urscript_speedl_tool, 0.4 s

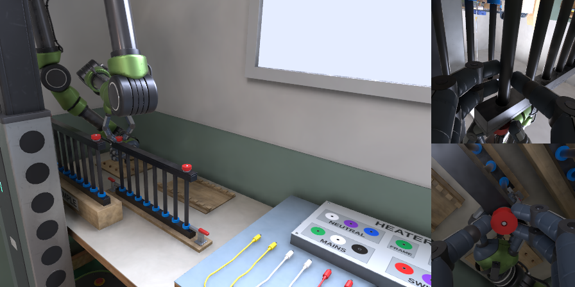R -335 370 1069, 0 100 -1, -97 0 -26, 17, tips 0 -18 145, 12 17 146, -12 15 146. L -339 444 1074, 2 0 -100, 100 0 2, 8, tips 0 15 145, 12 -10 146, -12 -10 147. Base. Camera 619, 1 34 94, 100 -3 0

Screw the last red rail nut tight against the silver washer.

speedl(in_tool([0.000, -0.001, 0.000, -0.02, -0.01, -1.71]), a=5) # right
rq_move(207) # right
set_thumb([0.000, -0.020, 0.002]) # right
set_index([0.000, 0.017, 0.003]) # right
set_middle([0.000, 0.017, 0.003]) # right
speedl(in_tool([0.000, -0.003, -0.001, 0.00, 0.00, 0.00]), a=5) # left
rq_move(255) # left
set_thumb([0.000, 0.000, 0.000]) # left
set_index([0.000, 0.000, 0.000]) # left
set_middle([0.000, 0.000, 0.000]) # left
set_base([0.000, 0.000, 0.000])
